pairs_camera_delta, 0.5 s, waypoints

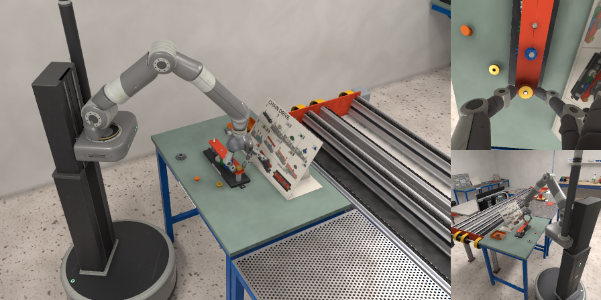R 60 70 1992, 0 80 60, 85 -32 42, 35, tips 0 -30 176, 30 124 157, 0 28 178, -30 122 159. Base. Camera 1352, 0 -80 -60

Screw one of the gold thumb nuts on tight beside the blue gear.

position x=-1 y=+0 z=+0 rotation rx=+0.0 ry=-50.9 rz=-38.0 grip=-1 thumb thumb_x=+0 thumb_y=+0 thumb_z=+0 index index_x=+0 index_y=+0 index_z=+0 middle middle_x=+0 middle_y=+0 middle_z=+0 ring ring_x=+0 ring_y=+4 ring_z=-3 | base forward=+0 left=+0 turn_left=+0.0
